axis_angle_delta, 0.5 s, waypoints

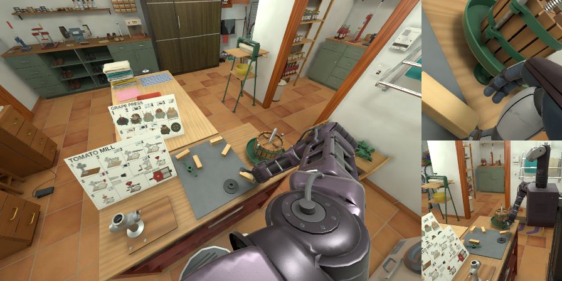R 298 -460 919, 0 0 -100, 43 -90 0, 42, tips 12 12 105, 20 66 106, 6 66 105, -8 34 56, -18 33 50. Base. Camera 116 -48 1613, 56 -37 -74, -55 -83 0

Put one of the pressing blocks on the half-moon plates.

position: 0.3 0.0 -3.8; gripper: 4.2; thumb: 0.0 0.0 0.0; index: 0.0 0.0 0.0; middle: 0.0 0.0 0.0; ring: 0.0 0.0 0.0; little: 0.0 0.0 0.0
base: 0.0 0.0 0.0
